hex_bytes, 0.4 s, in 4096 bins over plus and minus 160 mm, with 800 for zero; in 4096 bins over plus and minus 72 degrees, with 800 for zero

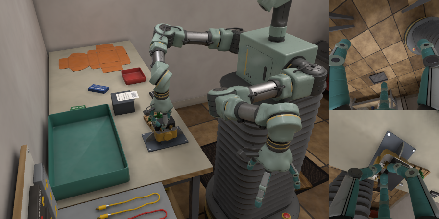R -39 778 1054, -2 100 7, -31 -7 95, 15, tips 0 -15 147, 14 8 147, -14 8 147. L 282 686 614, 0 100 0, -43 0 90, 142, tips 0 82 147, 71 -41 147, -71 -41 147. Base. Camera 903, -2 55 83, 100 4 0

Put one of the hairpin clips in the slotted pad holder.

8057F3857800800800E43800800800800800800800800800800800800800800800000800800800800800800800800800800800800
